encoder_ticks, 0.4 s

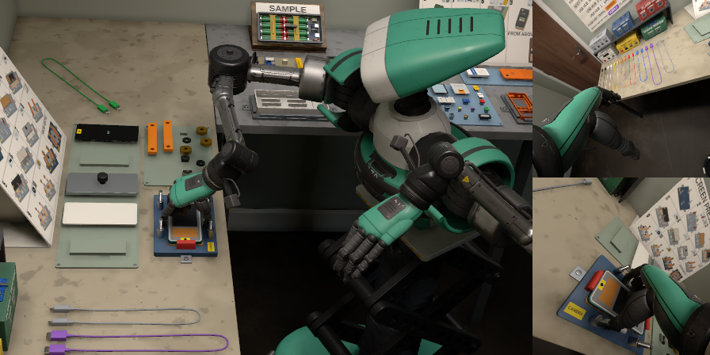R joints 103 39 -94 112 53 -99 90, 527 -138 24, -8 -17 -98, 92 -38 -1, 58, tips 15 -3 125, 15 96 126, 6 44 74, -10 40 65, -21 39 59. L joints 116 91 -61 127 95 -94 36, 399 327 257, 0 -1 -100, -100 1 0, 96, tips 15 12 123, 21 -106 124, 4 -106 125, -13 -107 122, -28 -104 102. Torso joints 174. Base. Camera 1198 1230 1247, -44 -69 -58, -88 47 10
3219,2495,978,3325,2652,922,3070,58,15,-3,125,15,96,126,6,44,74,-10,40,65,-21,39,59,3372,3085,1358,3491,3128,975,2459,96,15,12,123,21,-106,124,4,-106,125,-13,-107,122,-28,-104,102,174,0,0,2048

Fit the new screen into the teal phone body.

3252,2498,1020,3326,2694,884,3040,58,15,-3,125,15,95,126,6,44,74,-10,40,66,-21,39,59,3372,3085,1358,3491,3128,975,2459,96,15,12,123,21,-106,124,4,-106,125,-13,-107,122,-28,-104,102,174,0,0,2048
